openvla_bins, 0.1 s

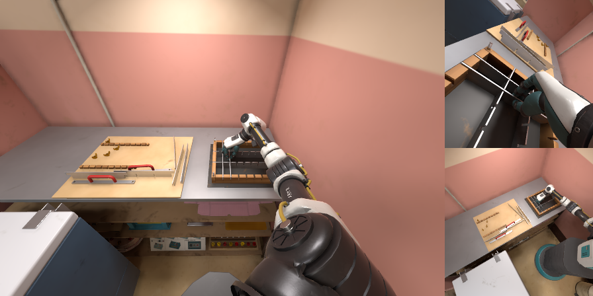R 37 48 853, -11 76 64, -99 -7 -9, 0, tips 15 38 124, 25 52 126, 6 52 125, -10 43 57, -22 41 52. Base. Head -45 38. Camera 630, 2 -77 -64

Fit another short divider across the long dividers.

128 128 129 128 128 128 0 128 128 128 128 128 128 128 128 128 128 128 128 128 128 128 128 128 128 128 128
